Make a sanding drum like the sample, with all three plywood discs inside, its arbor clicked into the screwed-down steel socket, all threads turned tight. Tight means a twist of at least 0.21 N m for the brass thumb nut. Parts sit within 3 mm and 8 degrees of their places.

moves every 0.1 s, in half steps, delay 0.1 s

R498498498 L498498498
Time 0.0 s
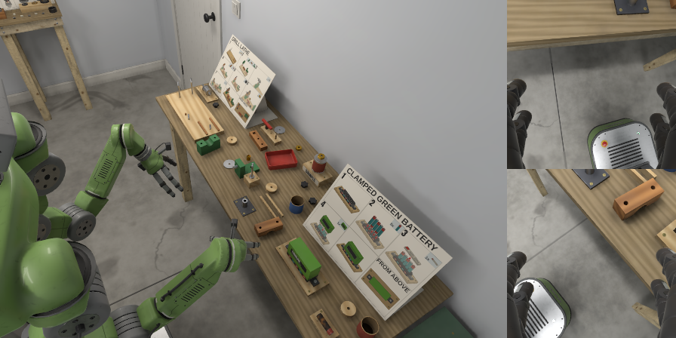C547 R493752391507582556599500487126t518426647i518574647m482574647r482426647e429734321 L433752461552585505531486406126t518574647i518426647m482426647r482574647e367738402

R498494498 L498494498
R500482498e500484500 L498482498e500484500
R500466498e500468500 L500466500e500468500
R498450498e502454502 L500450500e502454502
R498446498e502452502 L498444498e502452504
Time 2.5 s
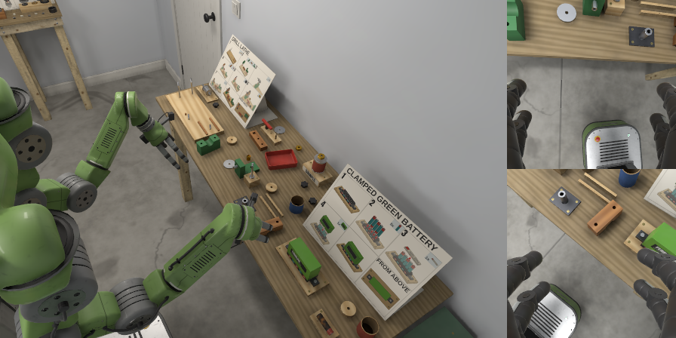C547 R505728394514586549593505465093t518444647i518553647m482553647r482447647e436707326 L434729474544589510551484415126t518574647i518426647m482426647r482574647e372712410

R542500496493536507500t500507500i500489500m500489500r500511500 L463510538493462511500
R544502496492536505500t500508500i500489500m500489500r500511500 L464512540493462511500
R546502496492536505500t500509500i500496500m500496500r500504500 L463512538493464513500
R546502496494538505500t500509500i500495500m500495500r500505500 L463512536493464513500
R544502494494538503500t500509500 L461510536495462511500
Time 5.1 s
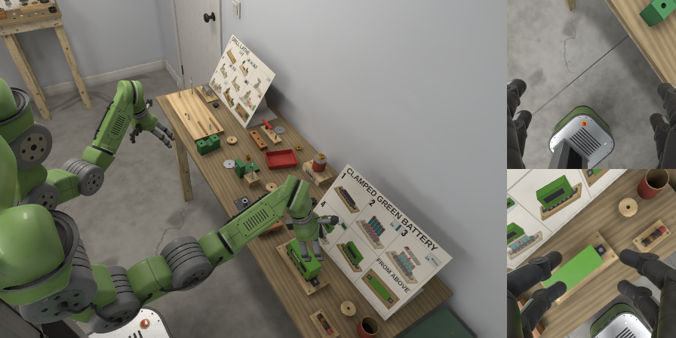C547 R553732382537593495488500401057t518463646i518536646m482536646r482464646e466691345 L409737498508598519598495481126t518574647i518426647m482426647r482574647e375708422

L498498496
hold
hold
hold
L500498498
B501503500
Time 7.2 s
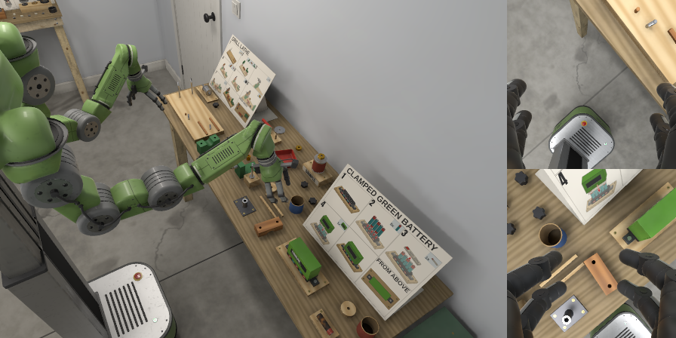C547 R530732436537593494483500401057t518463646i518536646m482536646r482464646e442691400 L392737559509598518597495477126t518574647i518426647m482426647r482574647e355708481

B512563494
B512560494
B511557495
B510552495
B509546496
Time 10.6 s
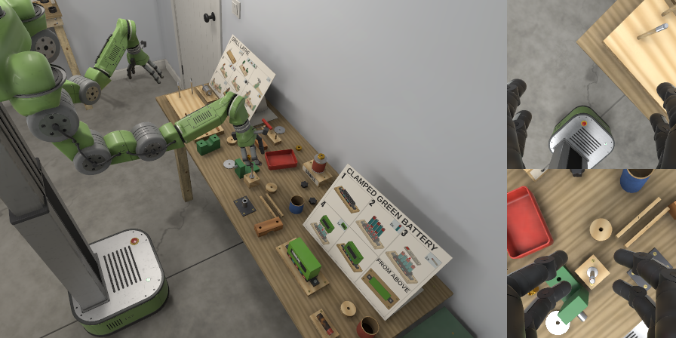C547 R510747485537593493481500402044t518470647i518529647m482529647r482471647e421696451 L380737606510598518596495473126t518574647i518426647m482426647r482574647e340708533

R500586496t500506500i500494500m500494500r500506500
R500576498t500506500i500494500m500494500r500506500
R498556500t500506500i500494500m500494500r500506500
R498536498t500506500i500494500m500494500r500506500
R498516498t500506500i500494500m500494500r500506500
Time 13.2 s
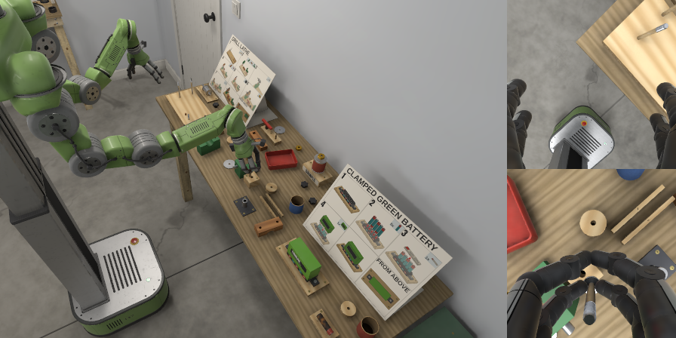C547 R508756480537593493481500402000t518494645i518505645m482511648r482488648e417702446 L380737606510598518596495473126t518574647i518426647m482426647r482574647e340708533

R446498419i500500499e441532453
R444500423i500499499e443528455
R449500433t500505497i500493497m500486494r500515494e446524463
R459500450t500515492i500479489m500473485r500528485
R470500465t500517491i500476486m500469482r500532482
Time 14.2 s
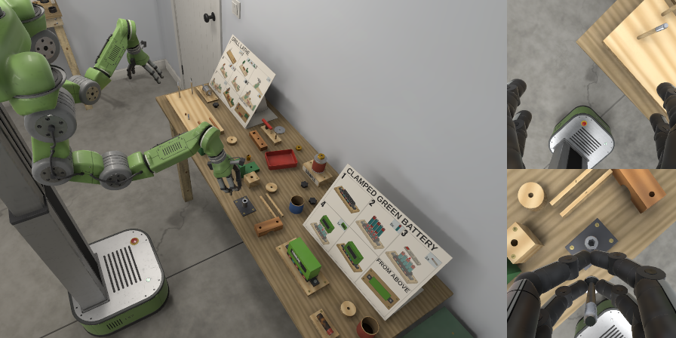C547 R490755457537593493481500402000t518493645i518506645m482511648r482488648e397710432 L380737606510598518596495473126t518574647i518426647m482426647r482574647e340708533

R500498496t500505497i500493496m500485493r500516493
R512500495t500515492i500479488m500471484r500529484
R525502494t500522486i500469478m500461473r500540473
R545504490t500516491i500478486m500467481r500533481
R557508488500498502500t500508496i500487494m500476488r500524488
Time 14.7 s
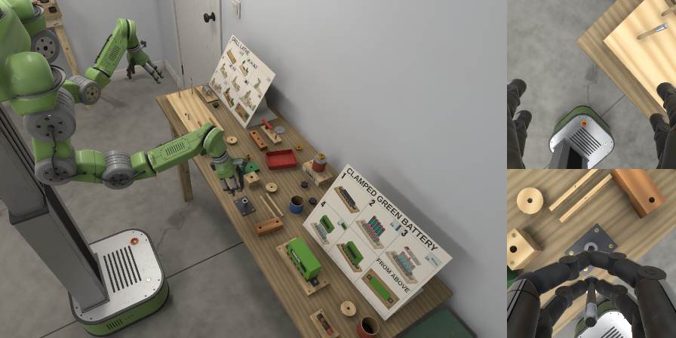C547 R494756456537593493481500402000t518495644i518504643m482511648r482488648e399710432 L380737606510598518596495473126t518574647i518426647m482426647r482574647e340708533

R553506489t500501499i500497499m500486494r500515494
R539504490t500496501i500504502m500492497r500508497
R520506494
R504508498
R496512498t500509496i500488494m500479490r500521490
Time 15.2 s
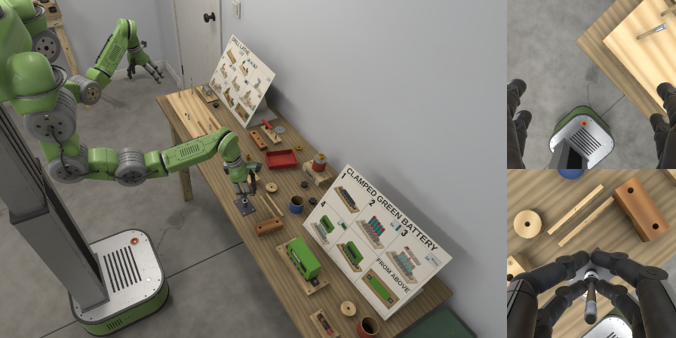C547 R504758454536593493482500402001t518491645i518508645m482512648r482488648e409708434 L380737606510598518596495473126t518574647i518426647m482426647r482574647e340708533

R498516498t500519490i500474484m500466480r500534480
R500516498t500522486i500470478m500461473r500540473
R500514498t500515492i500479487m500467481r500533481
R498512498t500507496i500488494m500476488r500524488
Rt500500499i500498500m500486494r500515494
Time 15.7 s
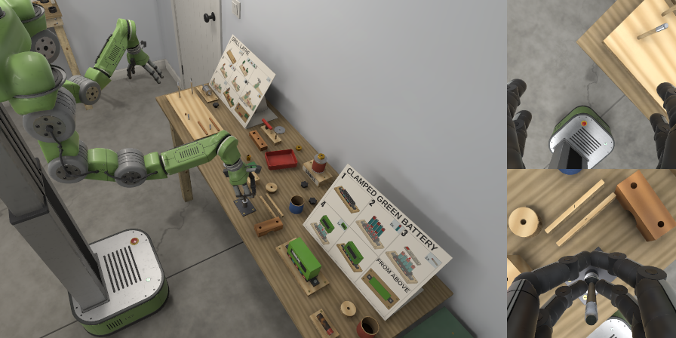C547 R504762454536593493482500402000t518494643i518504643m482511648r482488648e409709434 L380737606510598518596495473126t518574647i518426647m482426647r482574647e340708533

Rt500496501i500504502m500492497r500508497
Ri500504502
hold
Rt500510496i500487493m500478489r500523489
Rt500520489i500473482m500465478r500535478
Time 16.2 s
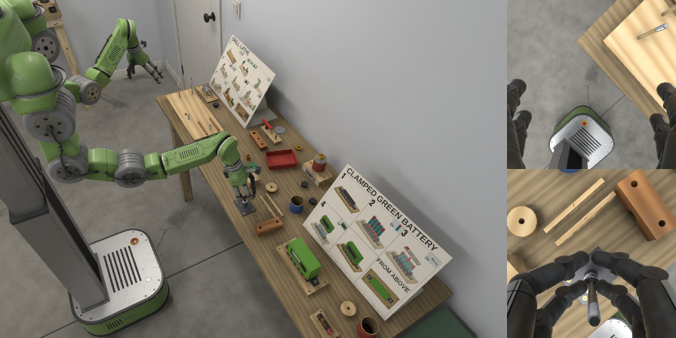C547 R504763454536593493482500402001t518491644i518508645m482511648r482488648e408709434 L380737606510598518596495473126t518574647i518426647m482426647r482574647e340708533

Rt500522487i500470479m500461473r500540473
R498506498t500513492i500480487m500468481r500532481
R498516498t500506497i500489494m500477488r500523488
R498528498t500499500i500499500m500487494r500514494
R498532498t500496502i500504502m500492497r500508497
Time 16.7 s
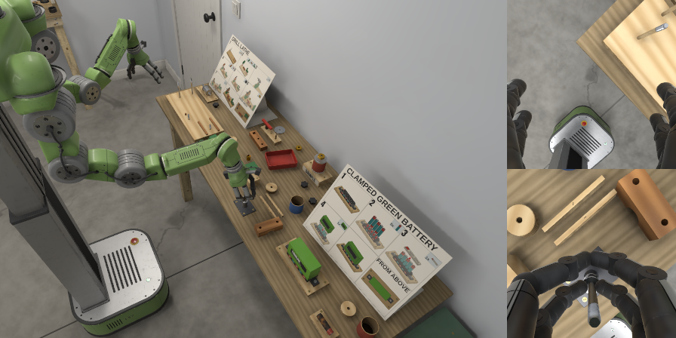C547 R504765454536593493482500402000t518494643i518505643m482511648r482488648e408710434 L380737606510598518596495473126t518574647i518426647m482426647r482574647e340708533

R498534498i500504502
R498528498
R498530496t500510495i500487493m500478489r500523489
Rt500520489i500473483m500465479r500535479
R498522496t500522487i500470479m500460474r500540474
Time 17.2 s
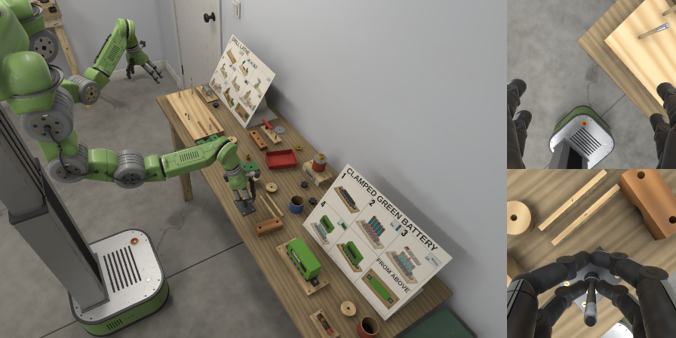C547 R504768454537593494482500402000t518494643i518505643m482512647r482488647e409711434 L379737606510598518596495473126t518574647i518426647m482426647r482574647e340708533

R498512496t500513493i500480488m500468482r500532482
R498502496t500506497i500489495m500477489r500523489
R498492496t500499500i500499500m500487495r500513495
R498488496t500495501i500504502m500492497r500508497
Rt500496501i500504502
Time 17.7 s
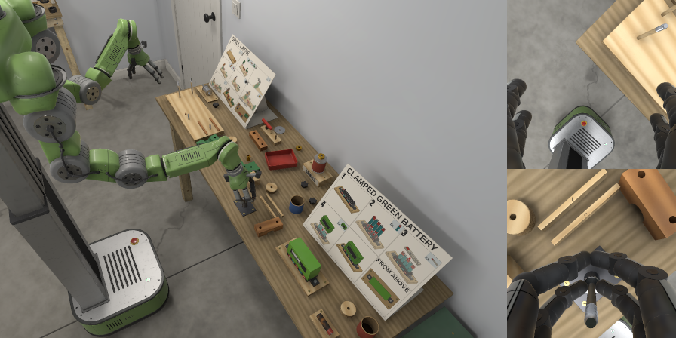C547 R504768454535593493482500402000t518493644i518506644m482511647r482488648e409710434 L380737606510598518596495473126t518574647i518426647m482426647r482574647e340708533

R498488498
Rt500509496i500489494m500481491r500521490
Rt500511496i500485493m500481491r500521490
Rt500511496i500485493m500480490r500521489
R496496498t500505499i500492497m500485493r500517493
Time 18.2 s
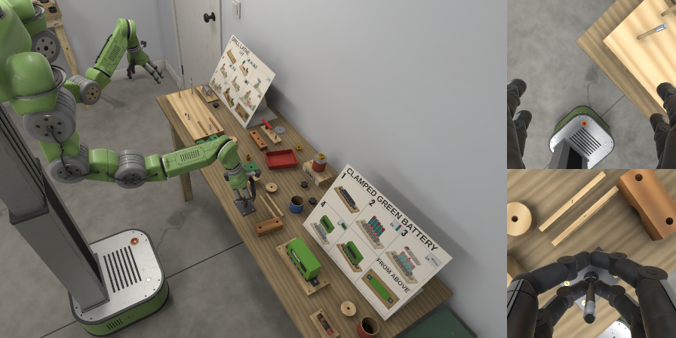C547 R504767454536593493482500402000t518494643i518505643m482508646r482490647e408710434 L380737606510598518596495473126t518574647i518426647m482426647r482574647e340708533

Rt500498501i500502501m500495498r500507497
Ri500502501m500496498r500506498
Rt500494502i500506503m500499500r500502499
Rt500481506i500523507m500517505r500485504
Rt500460508i500540507m500533506r500459505
Rt500446502i500557501m500556501r500453502
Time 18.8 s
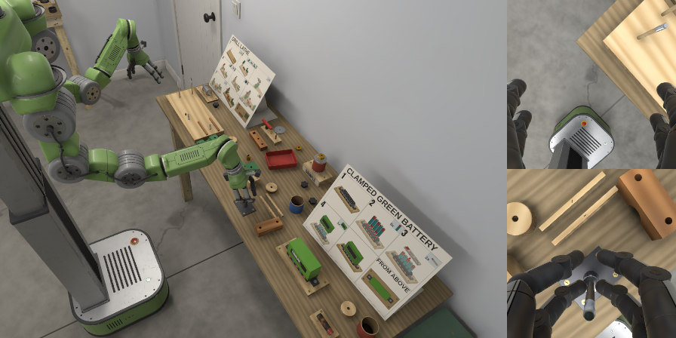C547 R504767454536593493482500402023t518480649i518519650m482516650r482482650e408710434 L380737606510598518596495473126t518574647i518426647m482426647r482574647e340708533

Rt500454496i500541498m500542498r500461498
Rt500472494i500531494m500534494r500470494
Rm500517495
Ri500508497
hold
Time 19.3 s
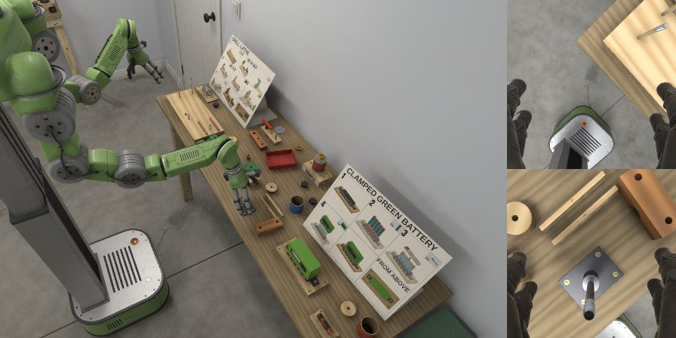C547 R504767454536593493482500402126t518426647i518574648m482572648r482428648e408710434 L380737606510598518596495473126t518574647i518426647m482426647r482574647e340708533

Ri500500499r500499499
R498486498t500507500i500493500m500494500r500505500
R498466498t500513500i500488500m500489500r500511500
R500438502500498500500i500489500m500489500r500511500
R498410504498496502500t500509499i500490499m500490499r500510499
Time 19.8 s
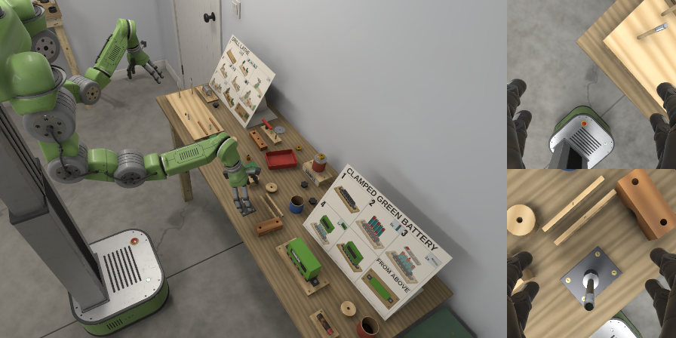C547 R504762454536593493482500402115t518435647i518565647m482565647r482435647e408709434 L380737606510598518596495473126t518574647i518426647m482426647r482574647e340708533

R497408512496488504500t500506499i500490499m500489499r500510499
R496426520495478507500t500505500i500490500m500489500r500510500
R495458529493470507500t500506500i500489500m500488500r500512500
R493482533491466509500t500507500i500488498m500487496r500512497
R491500535491464509500t500508500i500489495m500488493r500511494
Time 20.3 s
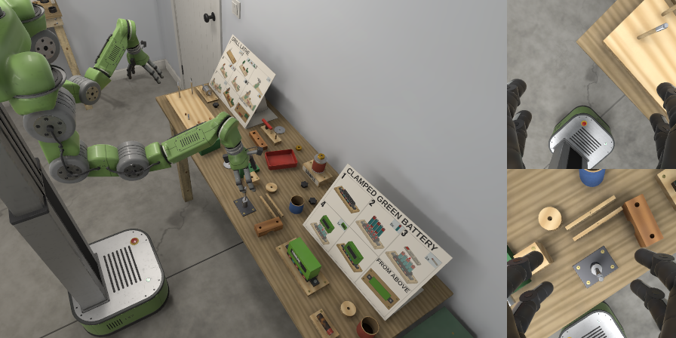C547 R503745459533594495499495400089t518445647i518550647m482548647r482451647e411703436 L380737606510598518596495473126t518574647i518426647m482426647r482574647e340708533

R491506535491462509500t500508500i500488489m500488487r500512488
R489508533493462507500t500508498i500494493m500495493r500505493
R489508535493462507500t500509494i500496493m500496493r500504493
R489508535493464507500t500509491i500496494r500503495
R491508535493462507500t500507492i500497495m500498497
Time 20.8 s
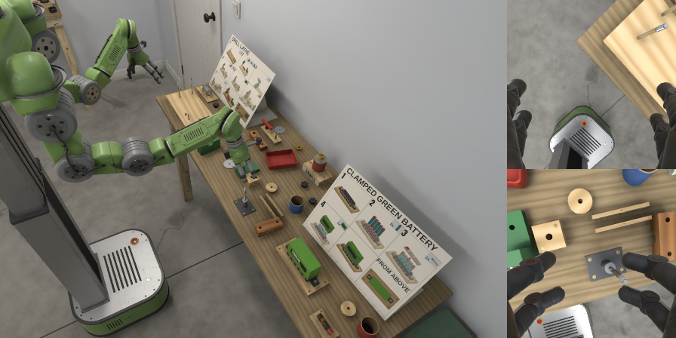C547 R501747468528596498533488406061t518459643i518536636m482534634r482465635e414701439 L380737606510598518596495473126t518574647i518426647m482426647r482574647e340708533

R489508535493462507500t500504494
R489508533493462507500t500503495i500500499
R487508533493462507500t500503498i500498500m500499500r500501500e512502517 Le502498502
R485508534495462507500t500502502i500495499m500495499r500505499
R485506534495462507500t500500501i500501500m500501500r500499500
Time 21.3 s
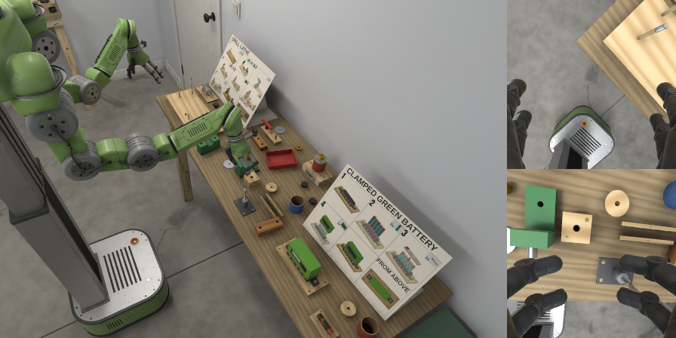C547 R499750478522597499563485424050t518467634i518532632m482532632r482468632e416700443 L380737606510598518596495473126t518574647i518426647m482426647r482574647e340708533

R485508534495462507500t500500499i500500499m500500499r500500499
R487508533495462507500t500500496i500503500m500503500r500497500
R485508534495462507500i500501500m500501500
R485506534495462507500
R483508532495462507500
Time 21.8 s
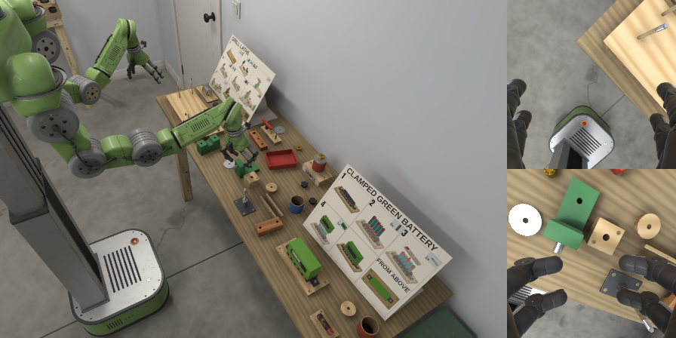C547 R495752487516599501585486450050t518467632i518533632m482533632r482467631e418699448 L380737606510598518596495473126t518574647i518426647m482426647r482574647e340708533

R483508534496462504500
R481508534496462504500
R481508532498462504500
R481508532498462502500
R481508532498460502500
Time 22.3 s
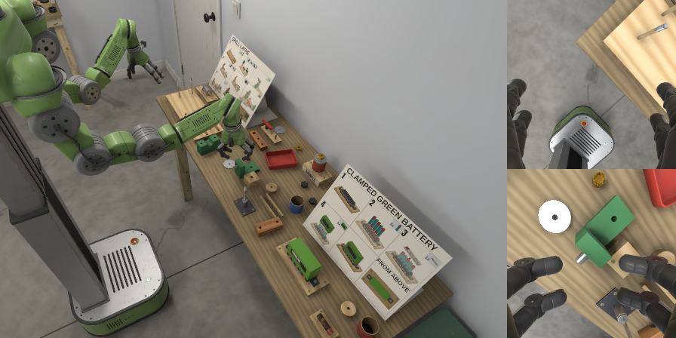C547 R491755496511599502598489482050t518467632i518533632m482533632r482467632e420698452 L380737606510598518596495473126t518574647i518426647m482426647r482574647e340708533

R481508532498460502500
R481508532498462504500
R481508530497462506500
R479510530497462506500
R479514530497462506500
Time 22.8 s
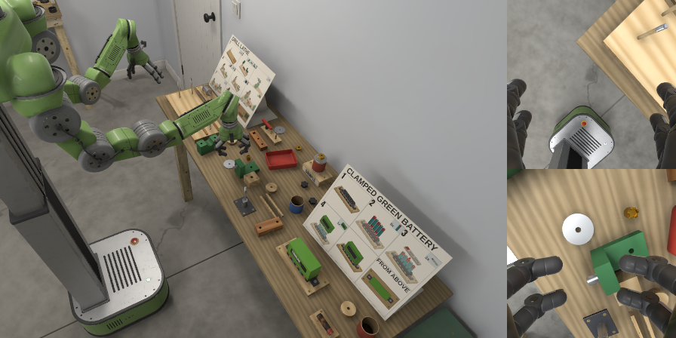C547 R487757505507600502598493517050t518467632i518533632m482533632r482467632e420698456 L380737606510598518596495473126t518574647i518426647m482426647r482574647e340708533

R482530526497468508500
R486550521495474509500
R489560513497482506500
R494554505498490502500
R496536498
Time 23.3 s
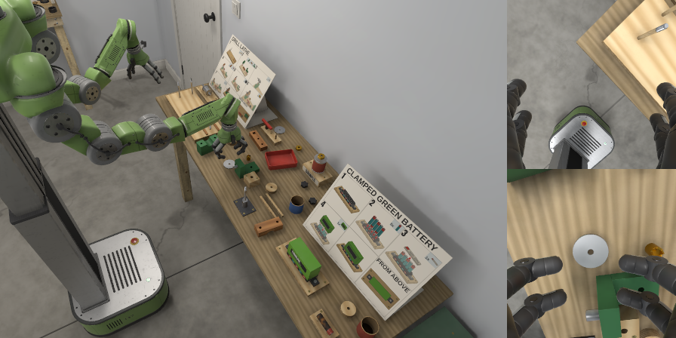C547 R483768511500600499592500539050t518467632i518533632m482533632r482467632e423696462 L380737606510598518596495473126t518574647i518426647m482426647r482574647e340708533

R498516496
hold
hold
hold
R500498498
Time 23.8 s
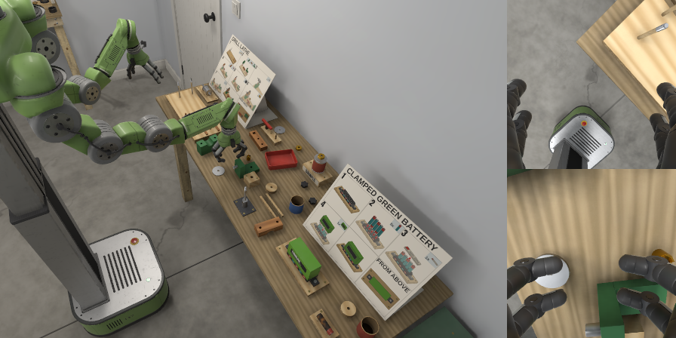C547 R483772511500600499592500540050t518467632i518533632m482533632r482467632e423698462 L380737606510598518596495473126t518574647i518426647m482426647r482574647e340708533

hold
R495498494500496500500
R482498484500486500500
R469498471500476500500
R458498460500468500500
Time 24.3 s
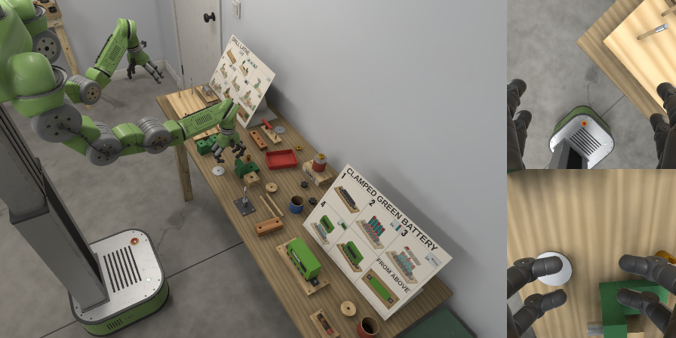C547 R481771509500600499589500546050t518467632i518533632m482533632r482467632e422699461 L380737606510598518596495473126t518574647i518426647m482426647r482574647e340708533

R456498458500464502500
R460500460500466502500
R469500469500472502500
R482500482
hold
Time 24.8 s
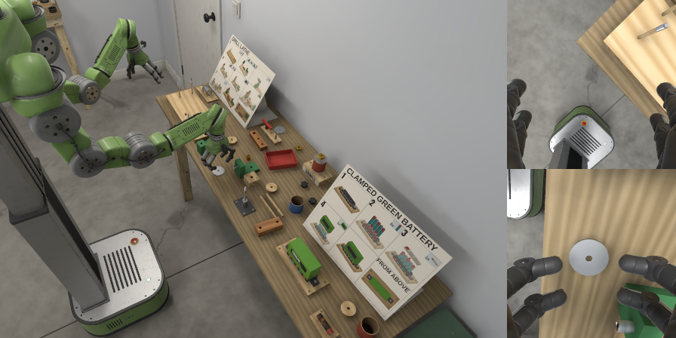C547 R471771500500600500573500568050t518467632i518533632m482533632r482467632e411707452 L380737606510598518596495473126t518574647i518426647m482426647r482574647e340708533

R500500498500500500500
hold
hold
R498514496
R498532496
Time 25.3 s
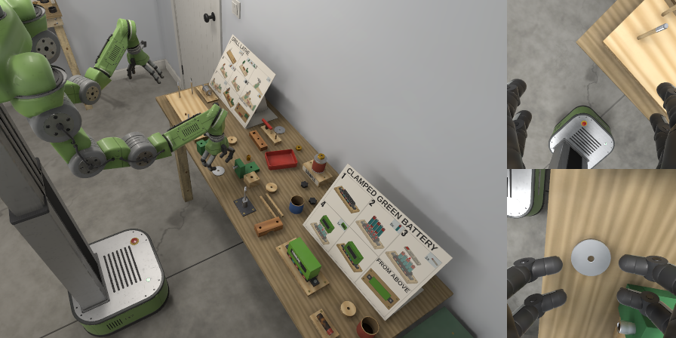C547 R471772500500600500573500568050t518467632i518533632m482533632r482467632e411707452 L380737606510598518596495473126t518574647i518426647m482426647r482574647e340708533

R500546498
R502550498
R500544498
R498530498
R498512498
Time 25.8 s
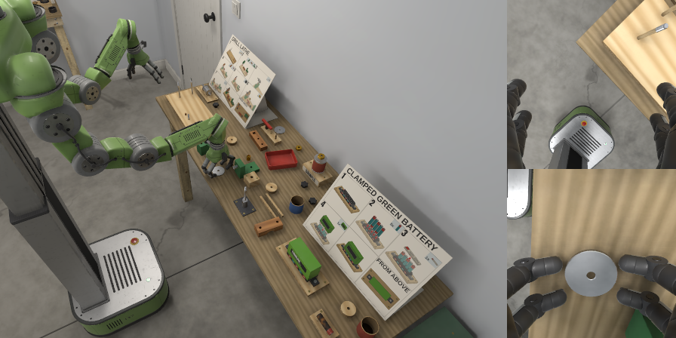C547 R471783500500600500573500568050t518467632i518533632m482533632r482467632e412710452 L380737606510598518596495473126t518574647i518426647m482426647r482574647e340708533

hold
hold
Rt500503499i500497499m500497499r500503499
R500500498t500505499i500495499m500495499r500505499
Rr500505499
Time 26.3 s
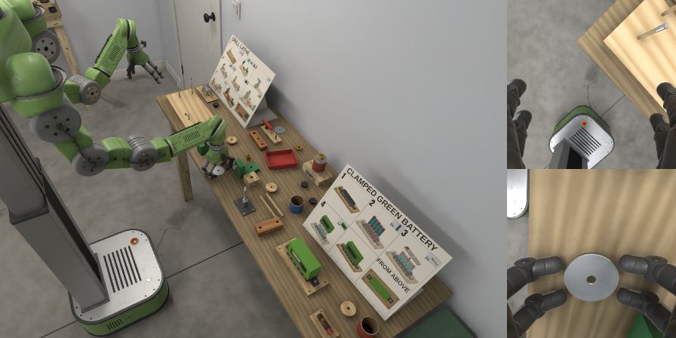C547 R471784500500600500573500568047t518468631i518531631m482531631r482468631e411710452 L380737606510598518596495473126t518574647i518426647m482426647r482574647e340708533

Ri500495500m500495500r500505500
Rt500504500i500496500m500496500r500504500
Rt500506498i500495498m500494498r500505498
Rt500509496i500489495m500489495r500511495
Rt500511495i500485493m500485493r500514494
hold
Ri500486494m500486494r500513495
Rt500510496m500487494r500512495
Ri500487494
Rt500509496r500511495
R498498498i500488495m500488495r500511496
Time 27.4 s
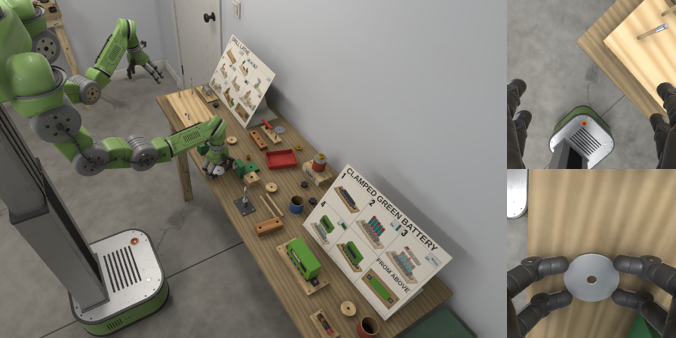C547 R471784500500600500573500568039t519473631i518527631m482527631r482473630e412710452 L380737606510598518596495473126t518574647i518426647m482426647r482574647e340708533

R498490498r500510496
R498480498
R500466498m500489495
R500452496
R501426494502502500500e500492498 Le502498502
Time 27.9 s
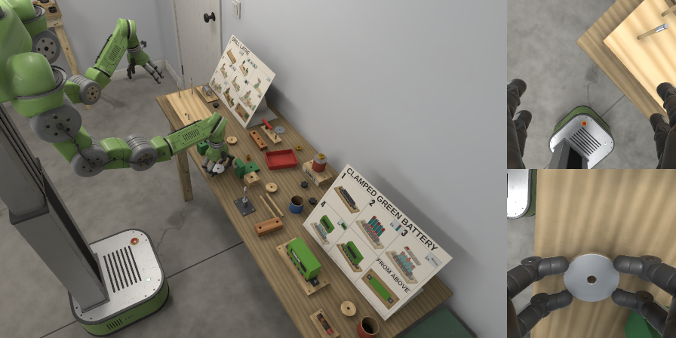C547 R471779500500600500573500568039t519473631i518527631m482527631r482473630e411710452 L380737606510598518596495473126t518574647i518426647m482426647r482574647e340708533

R505408489502508498500e499488494
R516412480504518496500
R523430472505526493500
R529456465505532493500
R531474463506536495500
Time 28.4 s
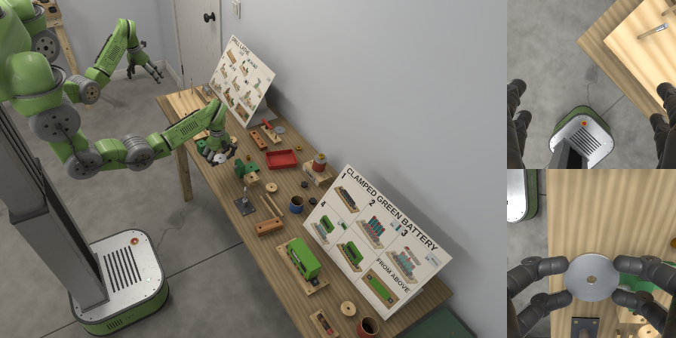C547 R475760496505600504581494558039t519473631i518527631m482527631r482473630e410707449 L380737606510598518596495473126t518574647i518426647m482426647r482574647e340707533

R532486461506538497500
R532488459506538495500
R530486459504536496500
R528488457504536498500
R528486457504538500500
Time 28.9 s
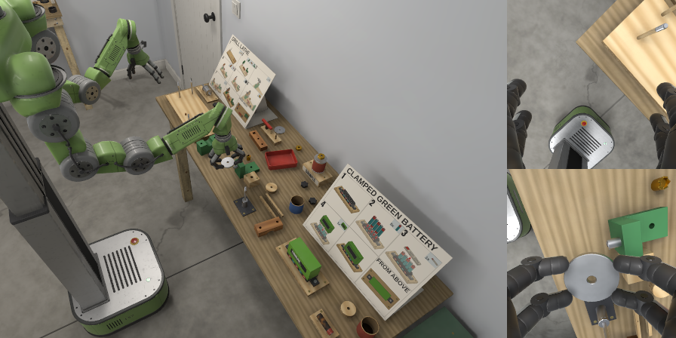C547 R483756487510599505595489528039t519473631i518527631m482527631r482473630e411706445 L380737606510598518596495473126t518574647i518426647m482426647r482574647e340707533

R528488457504538500500
R528486455502538500500
R526486455502538500500
R526486455502538502500
R524488453500536504500
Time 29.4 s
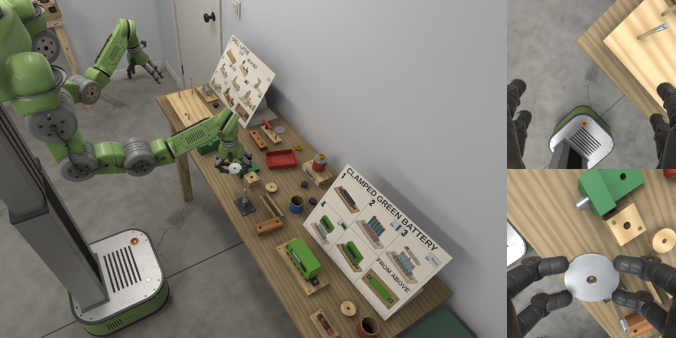C547 R490753476511599505599489494039t519473631i518527631m482527631r482473630e414704441 L380737606510598518596495473126t518574647i518426647m482426647r482574647e340707533

R524486453500536504500
R524488453500538504500
R524488453501538506500e525486492
R521488452499536508500e527484491
R519486452497536508500e531480491
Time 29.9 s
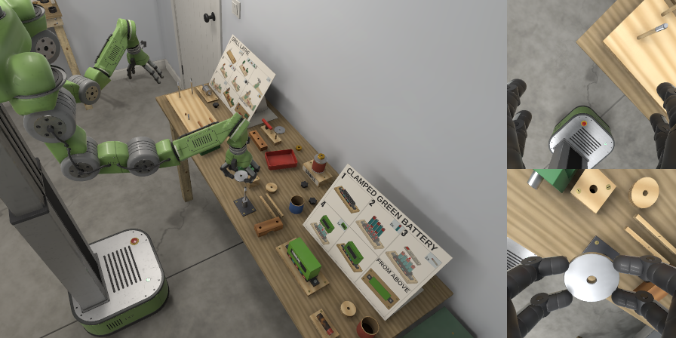C547 R497751464507600502592494462039t519473631i518527631m482527631r482473630e419700438 L380737606510598518596495473126t518574647i518426647m482426647r482574647e340707533

R518490454497534508500
R513504465499528508500
R508518477499518506500
R503516488498508504500
Rt500508496i500489495r500509497
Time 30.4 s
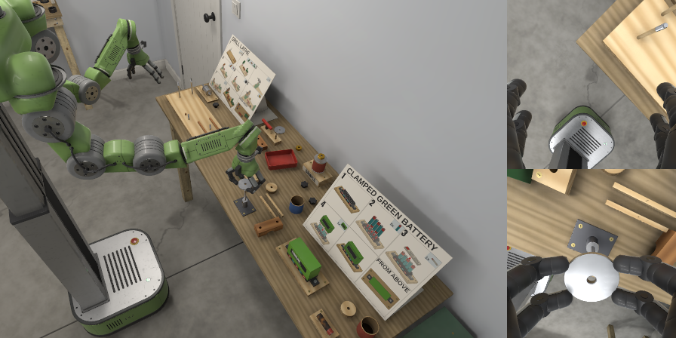C547 R500752455500600500581500441039t519473631i518527631m482527631r482473630e425696436 L380737606510598518596495473126t518574647i518426647m482426647r482574647e340707533

hold
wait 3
R498498500
hold
R498498500
hold
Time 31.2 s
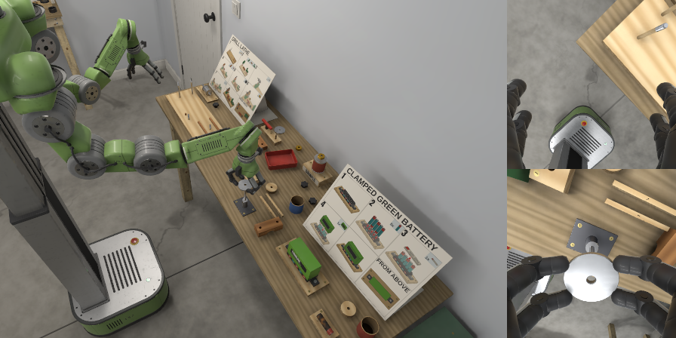C547 R500752455500600499581500441038t519473631i518527630m482527631r482473631e426696436 L380737606510598518596495473126t518574647i518426647m482426647r482574647e340707533

hold
R498510500
R500524500
R500540500
R500552498m501490496r501509496
R498572500
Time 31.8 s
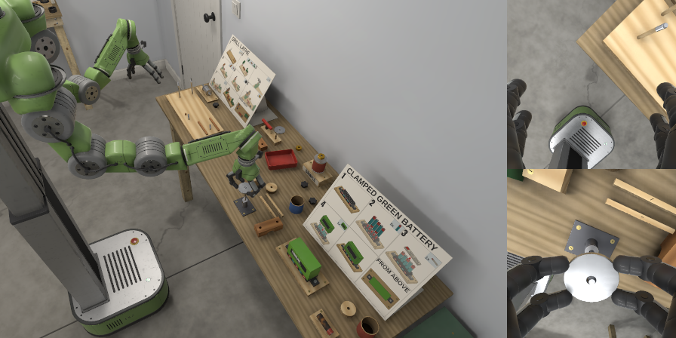C547 R500758455500600499581500441038t519473631i518527630m482527630r482473631e426697436 L380737606510598518596495473126t518574647i518426647m482426647r482574647e340707533

R498576500
R498562500t499508496i501489496m501489496r501510496
R498540500
R498518500
R496506500
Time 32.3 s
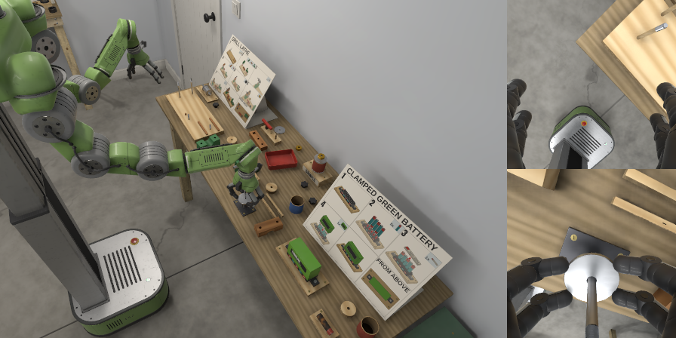C547 R501773455499600499581500441039t518473631i518527630m482528631r482473631e426702436 L380737606510598518596495473126t518574647i518426647m482426647r482574647e340707533

hold
hold
Ri501489496m501488496r501509497
Rt500503503i501495503m501494502r501504504
Rt500491512i501512514m501511513r501487514
R498500498t500470517i500534517m500533517r500465517
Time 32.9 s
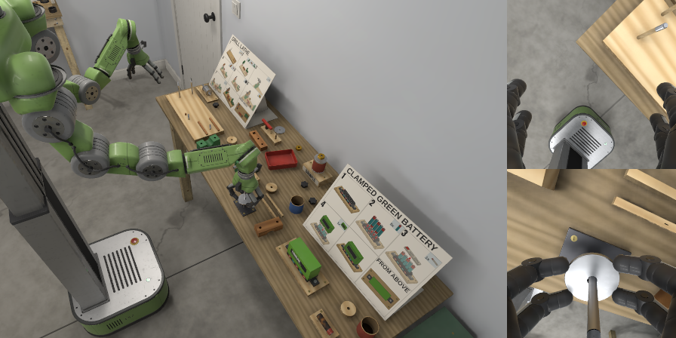C547 R501773455500600500581500441038t518473633i518527633m482528633r482473633e426703436 L380737606510598518596495473126t518574647i518426647m482426647r482574647e340707533

Rt500455511i500543511m500543511r500457511
Rt500465504i500530503m500530503r500470503
hold
Rt501494499i500507499m500507499r500493499
hold
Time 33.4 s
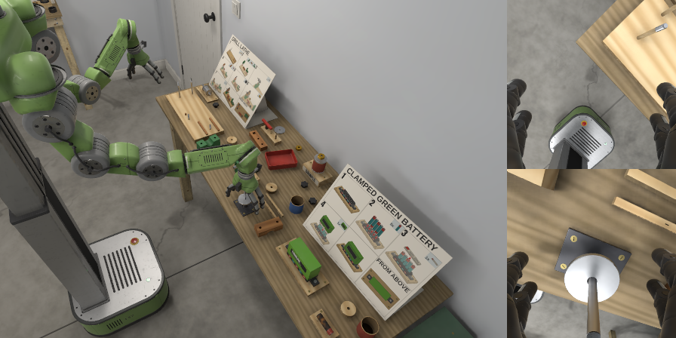C547 R501774455500600499581500441126t518427647i518570647m482570647r482430647e426703436 L380737606510598518596495473126t518574647i518426647m482426647r482574647e340707533

R498496500t500505500i500498500m500497500r500502500
R498484500t500511500i500490500m500489500r500510500
R498468500t500513500i500489500m500488500r500511500
R498450498t500510499i500490499m500490499r500510499
R500438498500502500500t500506499i500490499m500489499r500510499
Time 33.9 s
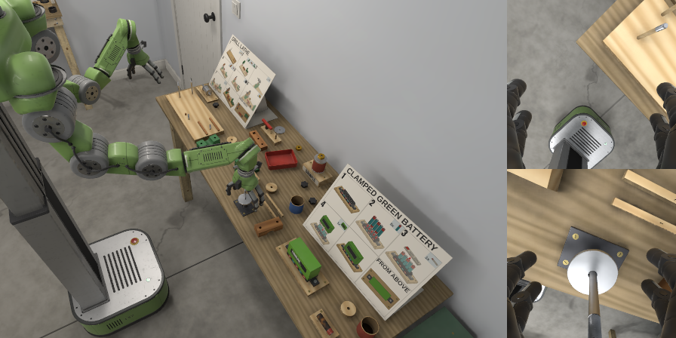C547 R500769455500600500581500441108t519438647i518563647m482562647r482437647e426702436 L380737606510598518596495473126t518574647i518426647m482426647r482574647e340707533

R502428500502504498500t500504500i500489500m500489500r500511500
R506422503502504496500t500505500i500488500m500488500r500512500e504478502
R511424509501508494500t500506500i500488500m500487500r500512500e506480503
R519430514503512490500t500508500i500488500m500488500r500512500
R528458519505518489500t500508500i500495500m500495500r500505500
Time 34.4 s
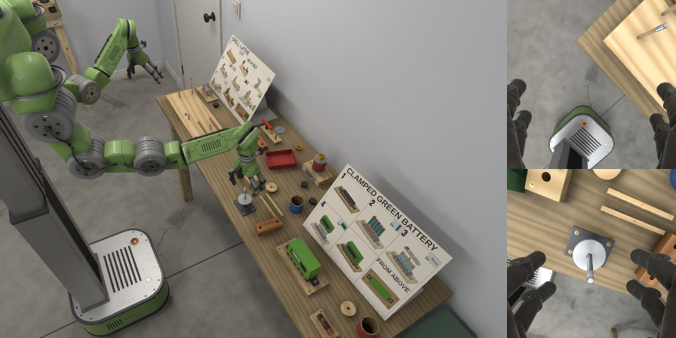C547 R503751457505600501578497437082t519447646i518546647m482544646r482454647e425697436 L380737606510598518596495473126t518574647i518426647m482426647r482574647e340707533

R535486525505522487500t500509500i500495500m500496500r500505500
R537506529507524487500t500509500i500496500r500504500
R537510529509524485500t500498500i500498500r500502500
R537514527511522485500t500505499i500486498m500487498r500514498
R535518527510522483500t500503500i500499500m500499500r500501500
